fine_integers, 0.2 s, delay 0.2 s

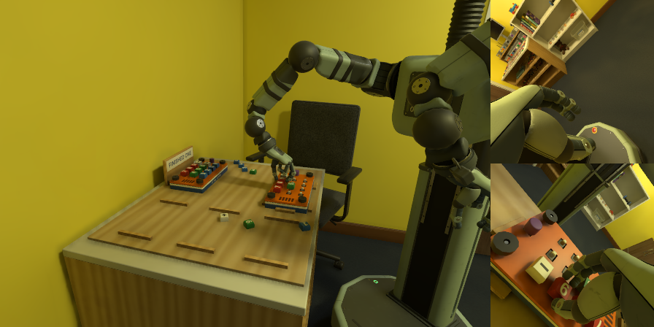R 399 -299 58, 0 0 -100, -68 74 -1, 25, tips 12 20 104, 20 58 105, 4 58 104, -8 36 47. L 358 238 151, 1 0 -100, 86 -51 1, 35, tips 12 -15 104, 20 -63 105, 6 -63 105, -9 -34 56. Base. Camera 948 436 433, -45 -83 -33, -88 48 0
39869,-29906,5822,-11376,29258,-73,2510,1199,2046,10424,2012,5807,10476,445,5824,10428,-829,3581,4654,35789,23788,15138,27211,15604,103,3494,1232,-1535,10422,2034,-6269,10516,561,-6309,10523,-870,-3385,5551,0,0,0

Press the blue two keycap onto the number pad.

39857,-30002,8093,-11247,29308,-73,3256,1298,1646,10434,2016,6144,10582,546,6199,10532,-823,3375,5460,35792,23803,15129,27208,15603,112,3519,1245,-1519,10423,2035,-6249,10513,565,-6323,10525,-868,-3385,5561,-2,5,-2
